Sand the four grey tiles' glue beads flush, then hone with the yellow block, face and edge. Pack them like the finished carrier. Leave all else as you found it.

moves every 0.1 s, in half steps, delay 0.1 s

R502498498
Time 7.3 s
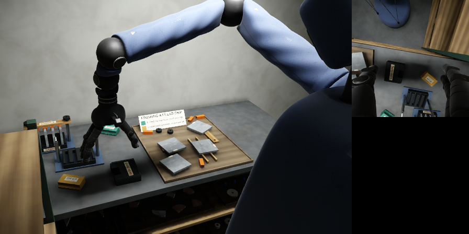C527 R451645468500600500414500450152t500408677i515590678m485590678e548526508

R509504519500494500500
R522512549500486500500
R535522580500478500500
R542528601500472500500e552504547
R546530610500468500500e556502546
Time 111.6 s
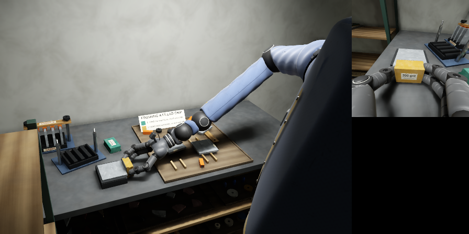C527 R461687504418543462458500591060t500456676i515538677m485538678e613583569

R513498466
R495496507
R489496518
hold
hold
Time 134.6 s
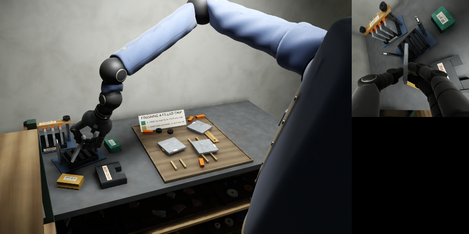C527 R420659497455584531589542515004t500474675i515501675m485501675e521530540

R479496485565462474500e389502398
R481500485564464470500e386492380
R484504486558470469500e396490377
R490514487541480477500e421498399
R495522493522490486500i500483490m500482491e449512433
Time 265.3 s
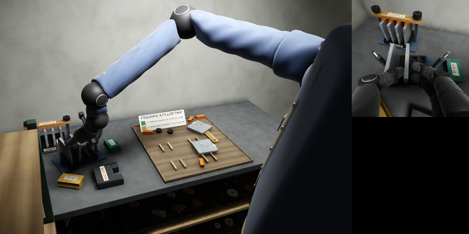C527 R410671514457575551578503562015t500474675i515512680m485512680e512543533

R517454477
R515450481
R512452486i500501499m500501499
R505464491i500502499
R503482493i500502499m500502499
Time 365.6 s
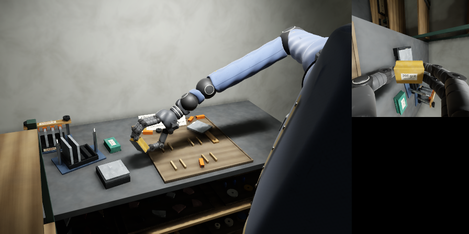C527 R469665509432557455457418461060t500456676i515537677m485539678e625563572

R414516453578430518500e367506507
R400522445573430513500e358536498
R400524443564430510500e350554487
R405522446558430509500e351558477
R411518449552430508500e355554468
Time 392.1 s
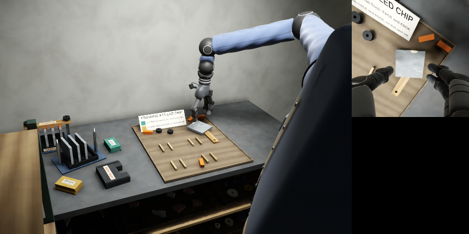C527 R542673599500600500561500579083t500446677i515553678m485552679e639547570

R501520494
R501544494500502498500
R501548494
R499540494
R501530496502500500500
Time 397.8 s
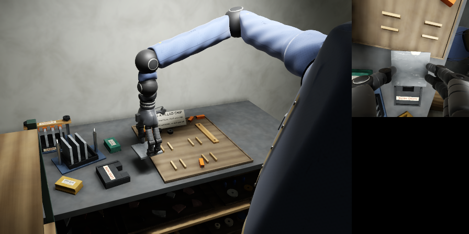C527 R477669513500600500552500415071t500454677i515548678m485548678e564547565

R430512456
R426512453500502500500
R426512451498502500500e424510465
R428514453
R428514457
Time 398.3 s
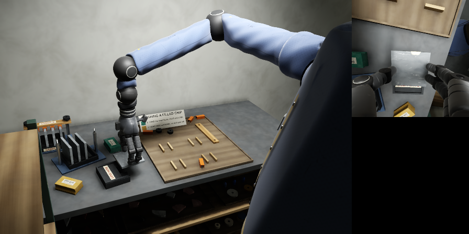C527 R456675500501600499551498414071t500454677i515548678m485548678e542550556

R437516459
R459522472
R484526486
R497518496
R500506498
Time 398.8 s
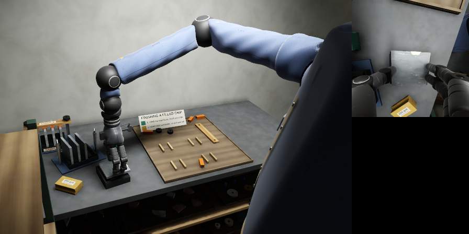C527 R448681496501600499551499414071t500454677i515548678m485548678e532555550

hold
hold
hold
R504498499
R506500501498500500500
R506504499
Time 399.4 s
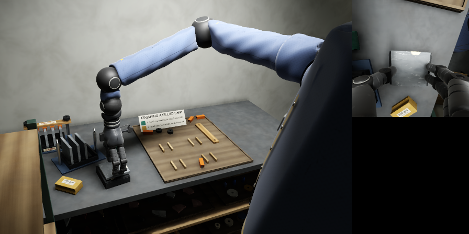C527 R448682496501600499552499414071t500454677i515548678m485548678e533556551

R502506498
R499506496
R497504494
hold
hold
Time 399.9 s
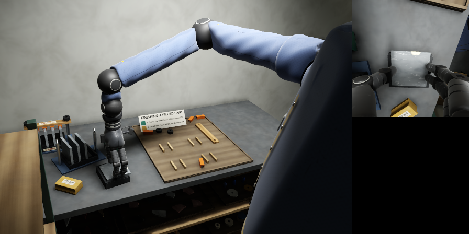C527 R448683496500600499551499414071t500454676i515548678m485548678e533557550

hold
Rt500520496i500483498m500483498
Rt500501500i500498500m500498500
Rt500488500i500509500m500509500
Rt500485500i500511500m500511500
Rt500483500i500513500m500512500
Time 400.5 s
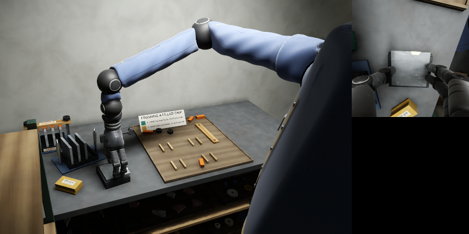C527 R448683495500600498551498414084t500448677i515554678m485554679e533557550

Rt500487500i500506500m500505500
Ri500501500
Rt500501500m500499500
Rt500504500
Rt500505500
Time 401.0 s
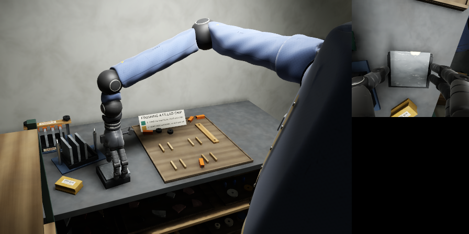C527 R448684495500600498551498414098t500438677i515559678m485559679e533557550

R500498498
R500494498
R502476498
R501456496e501472504
R501446496e502464502
R500448498e497458496
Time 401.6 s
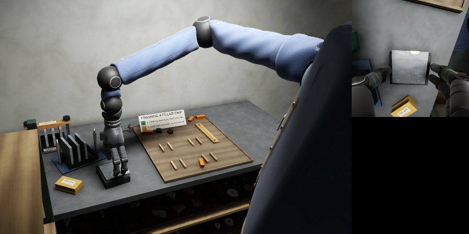C527 R448676495500600498552498414096t500440677i515559678m485558679e533552551

R502468498e500472500
R500486498
hold
hold
hold
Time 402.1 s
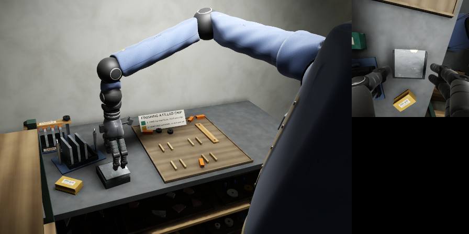C527 R448673496501600498551498414096t500440677i515559678m485558679e533548551

hold
R499496535497500507500t500497500i500503500m500503500
R496494576494500513500
R497494610491500518500t500497500
R496494628489498522500e608514554
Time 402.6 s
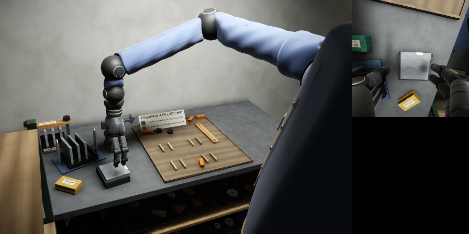C527 R447672506495600495552498414100t500438677i515561678m485561679e546549558

R491494639488498524500e609516550
R491492637488500526500e603520541
R491494635488500526500e592524534
R489498625488500524500e572526523
R487518583493500517500
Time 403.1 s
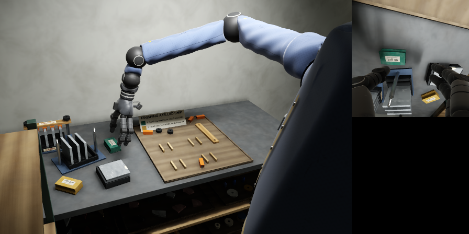C527 R444672543474595483553499415101t500437677i515561678m485561679e570553567

R485536535
R487528506501500504500
R494514499
hold
hold
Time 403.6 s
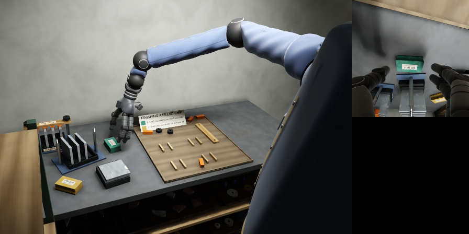C527 R441678551469593480553499415101t500437677i515561678m485561679e571558567

hold
R499498496
hold
hold
R493514495
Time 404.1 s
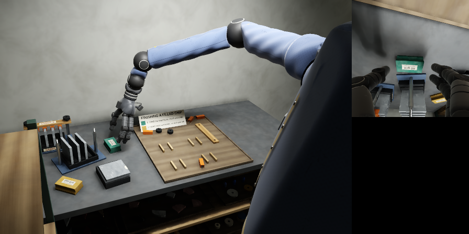C527 R441679551469593480553500415101t500437677i515561678m485561679e571558567

R489532492
R486542490
R487540492
R488534490
R491528491
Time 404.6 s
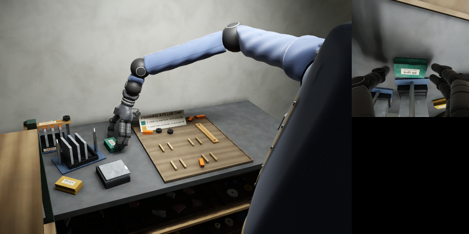C527 R437689549469593480553499415101t500437677i515561678m485561679e565564565

R495514493
hold
hold
hold
Rt500507500i500495500m500496500
hold
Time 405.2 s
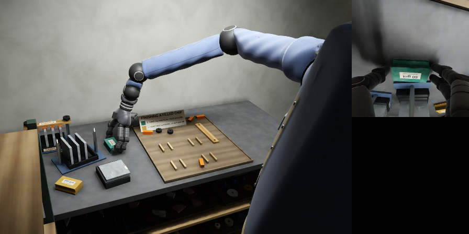C527 R436691549469593480553499415101t500437677i515561678m485561679e564565565

hold
Rt500501500i500495500m500496499
Ri500495500m500496499
Rt500495500i500495500m500496500
Ri500494500m500495500
Rm500495500
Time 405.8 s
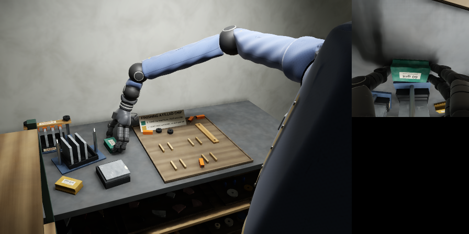C527 R436691549469593480553499415092t500440677i515557678m485553678e564565565

Rt500499500i500494500m500495500
Ri500494500m500495500
Rm500495500
Ri500494501m500495500
Rm500500501
Ri500495501m500501500
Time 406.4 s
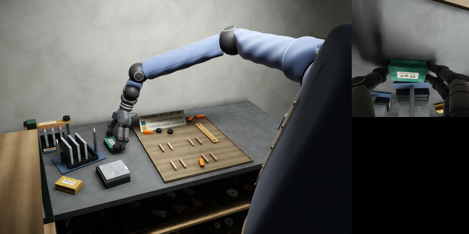C527 R436691549469593480553499415088t500439677i515551678m485547678e564565565

Ri500495500
Ri500495500
Ri500495500
Ri500495500
hold
Ri500495500
Ri500495500
hold
Rt500511500i500493500m500493500
Rt500522498i500486498m500485498
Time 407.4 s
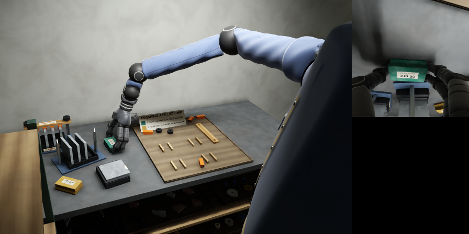C527 R436691549469593480553499415083t500441677i515547678m485547678e564565565

Rt500530497i500479497m500479497
Rt500527497i500478497
Rt500527496i500475496m500477496
Rt500526496m500477496
Rt500526496i500476496m500477496
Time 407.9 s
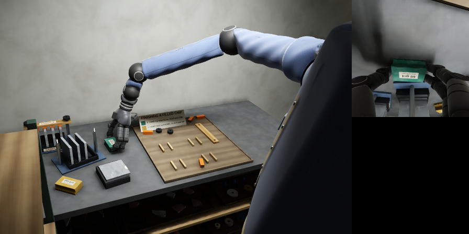C527 R436691549469593480553499415068t500450676i515541677m485540678e564565565

Ri500479496m500480496
hold
R502486498
R503464495
R510448474e513474506
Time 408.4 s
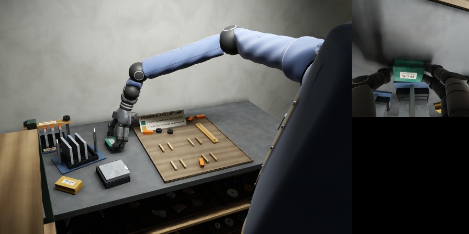C527 R437687548469593480553500415062t500452676i515537677m485537677e565564565

R525448441e524474508
R537456413500502500500e528484510
R541460398
R546468394
R546468392
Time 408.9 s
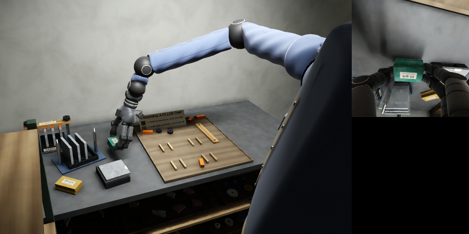C527 R446677527468593481552501415062t500453676i515537677m485537677e573559568

R544468392e515494504
R544468394e509490503
R538470407498500498500e500494500
R529478427e496498499
R519484453500500500500
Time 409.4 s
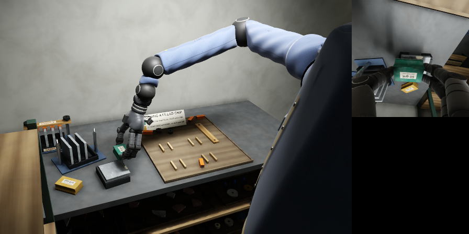C527 R457669501468593481552500414062t500453676i515537677m485537677e575556569

R512492474500500500500
R504494487
hold
R501496496
hold
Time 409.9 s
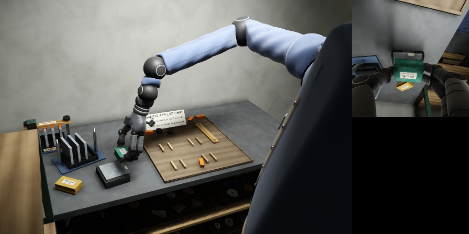C527 R458669499468593481551500414062t500453676i515537677m485537677e574556569

hold
hold
R504522497
R508544497498498500500
R507550495
R506544497500498500500
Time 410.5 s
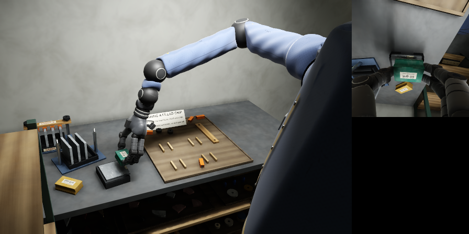C527 R459676498468593479552499415062t500453676i515537677m485537677e575561568

R504532497e500516500
R504522497e500508500
R502510498
hold
hold
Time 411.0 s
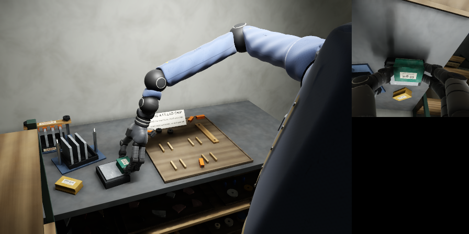C527 R460682498468593479553499415062t500453676i515537677m485537677e574563568

R511504480
R518506471
R497506505
R476506540
R494506511
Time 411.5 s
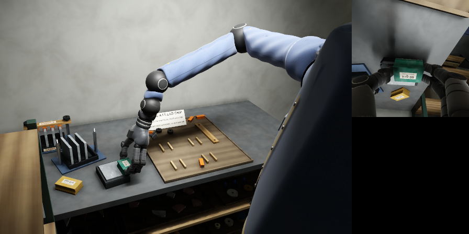C527 R460682498468593479553499415061t500453676i515537677m485537677e574563568

R521506464
R508506489e500502500
R482506529i500486497m500487497e498496500
R495506507
R521506464
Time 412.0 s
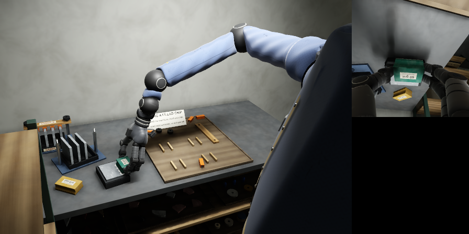C527 R459682499468592479553499415062t500453676i515537677m485537677e574563568

R508506489
R484506529
R497506507
R521506464t500520496i500482497m500483497e500504500
R506506489
